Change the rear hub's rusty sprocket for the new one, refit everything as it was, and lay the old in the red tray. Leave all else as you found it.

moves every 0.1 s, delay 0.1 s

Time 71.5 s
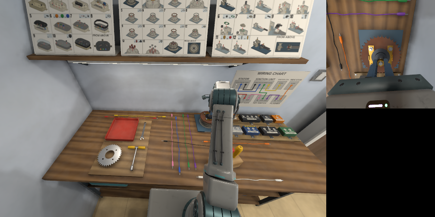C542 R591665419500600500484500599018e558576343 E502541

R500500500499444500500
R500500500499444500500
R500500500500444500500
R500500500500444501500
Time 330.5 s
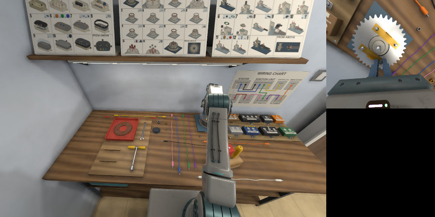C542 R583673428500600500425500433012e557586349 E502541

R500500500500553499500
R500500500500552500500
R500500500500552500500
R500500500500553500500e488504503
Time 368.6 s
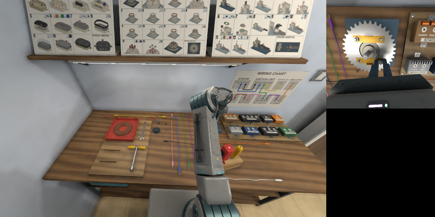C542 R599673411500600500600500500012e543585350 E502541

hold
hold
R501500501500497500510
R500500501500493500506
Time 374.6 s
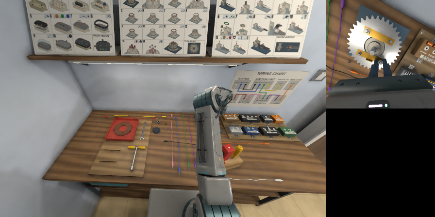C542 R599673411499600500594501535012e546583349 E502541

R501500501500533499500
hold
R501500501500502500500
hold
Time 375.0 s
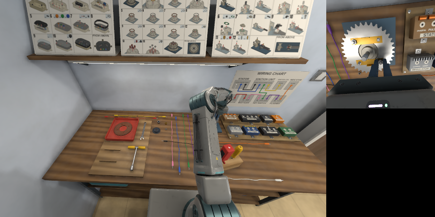C542 R599673411500600500600500496012e543586351 E502541

hold
R500500501501497500510
R500500501501493500506
R500500501500483500500
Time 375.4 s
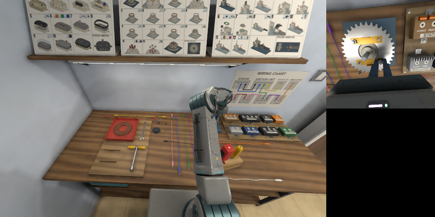C542 R599673411500600500600500498012e543586350 E502541

R500500501500472500500
R500500501500459500500
R501500499500449500500
R501500499500445500500
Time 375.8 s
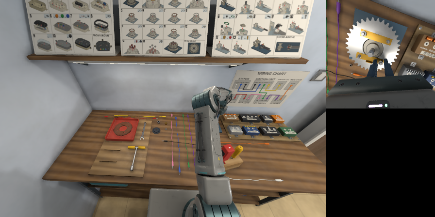C542 R599673411500600500594500535018e545584349 E502541

R500500500500444500500e509492496
R500499500500444501500
R500500500500444501500
R501500499500444500500
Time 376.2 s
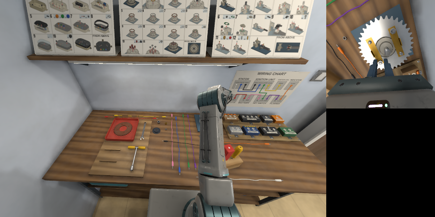C542 R599673411500600500529500596018e549581347 E502541

R500500499500444500500
R499499500500444500500
R500499500500444500500
R500500500499444500500e511497496
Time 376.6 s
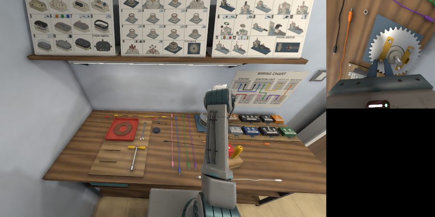C542 R599673411500600500448500586018e555577345 E502541

R500500500499444501500
R500500500500444501500
R500500500500445500500
R500500500500445500500
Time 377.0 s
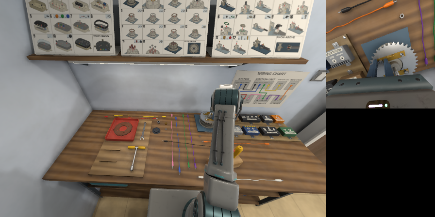C542 R599673411500600500402500520018e560575342 E502541

R499500500500444500500
R500499500500444500500
R500499500500444500500
R500500500500444500500e512500496
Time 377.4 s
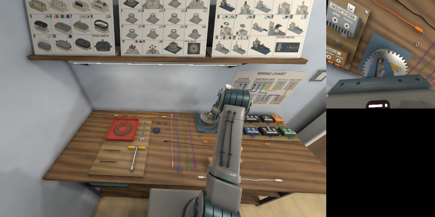C542 R599673411500600500419500441018e566574340 E502541

R500500500500444500500
R500500500500444500500
R500500500499446500500
R500500499499454500500
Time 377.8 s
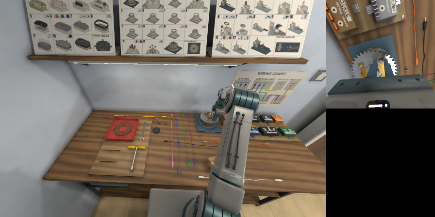C542 R599673411500600500488500401018e572574337 E502541

R500500500500462500500
R500500500500470501500
R500500500500478501482
hold
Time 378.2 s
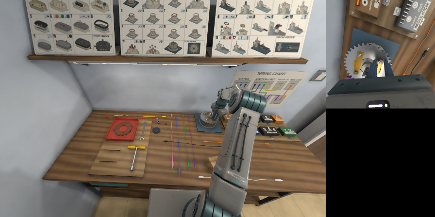C542 R599673411500600500537500407018e577575336 E502541

R500500500500502500500
R500500500500516500500
R500500500500527500500
R500500500500540499500
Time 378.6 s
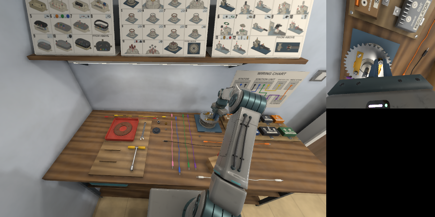C542 R599673411500600500531500405012e577575336 E502541

R500500500500551499500
R500500500500555500500
R500500500500555500500
R500500500500556499500
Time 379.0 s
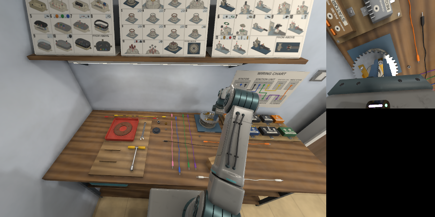C542 R599673411500600500468500405012e572574338 E502541

R500500500500556499500e482501508
R500500500500556500500
R500500501500556500500
R500500501500556500500
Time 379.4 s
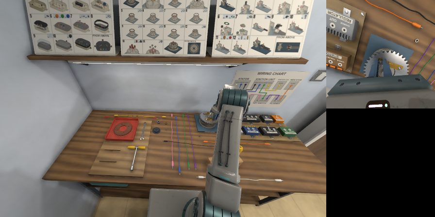C542 R599673411500600500405500469012e565574340 E502541

R500500501500555499500
R500500501500555499500
R500500501500556499500
R501500501501556499500
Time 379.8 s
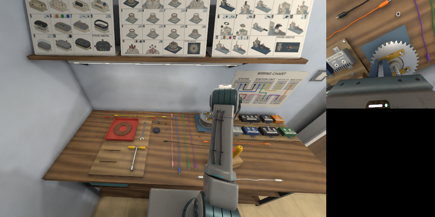C542 R599673411500600500413500548012e560576343 E502541

R501500501501556500500
R501500501501556500500
R501500501500556499500e484507507
R501500500500556499500
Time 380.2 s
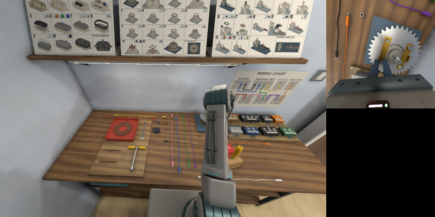C542 R599673411499600500467500594012e554578345 E502541

R501500500500555499500
R501500500500555499500
R501500500500556499500
R501500500500556499500
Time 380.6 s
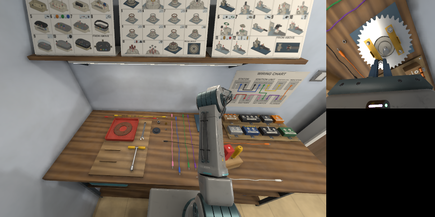C542 R599674411500600500556500583012e549581348 E502541

R501500500501556499500
R501500500501556499500e487511506
R501500500500552499500
R501500500500533499500
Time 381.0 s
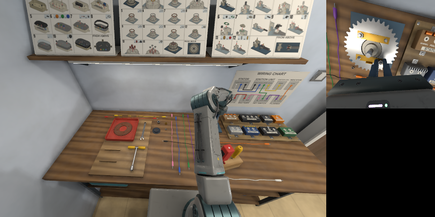C542 R599674411500600500599500516012e544585350 E502541

hold
R500500500500502500500
hold
hold
R501500500500497500510
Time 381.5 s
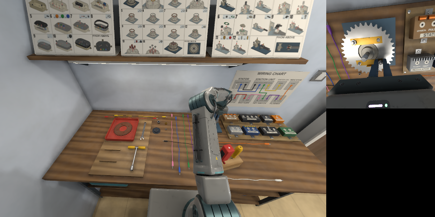C542 R599674411500600500600500496012e542586351 E502541

R501500500500493500506
R500500500500484500500
R499500500500473500500
R500500500500460500500
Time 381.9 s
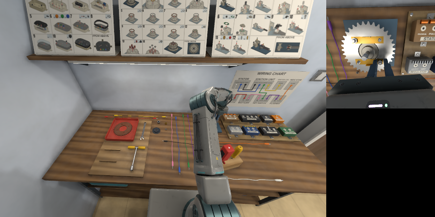C542 R599674411500600500600500503018e543586350 E502541

R500500500500450500500
R500499500500445500500
R499500499500444500500
R500500499500444500500
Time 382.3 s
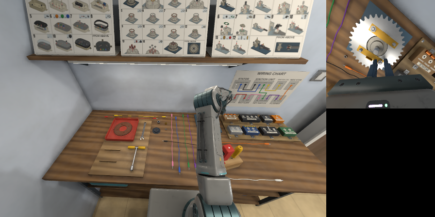C542 R599674411500600500572500569018e547582349 E502541

R500500500499444501500e510495495
R501499500499444500500
R500500500500444500500
R500500500500444501500
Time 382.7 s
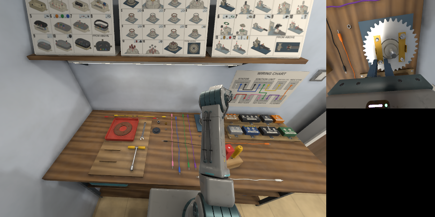C542 R599673411500600500498500600018e551579346 E502541

R500499500500444501500
R500500500500444500500
R500500499500444500500
R500499500500445500500
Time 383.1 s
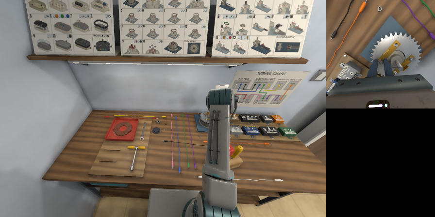C542 R599673411500600500425500566018e557576344 E502541

R500500500500445500500
R499500500499444500500
R500500500499444500500e511499496
R500500500500444500500
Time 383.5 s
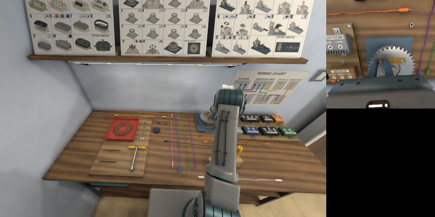C542 R599673411500600500401500489018e563575341 E502541

R499500500500444501500
R500499500500444501500
R501500500500444500500
R500500500500445500500
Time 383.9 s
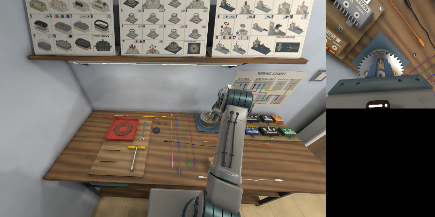C542 R599673411500600500441500419018e569574339 E502541

R500500500500446500500
R500500500500453500500
R500500499500462500500
R499500500500471500500
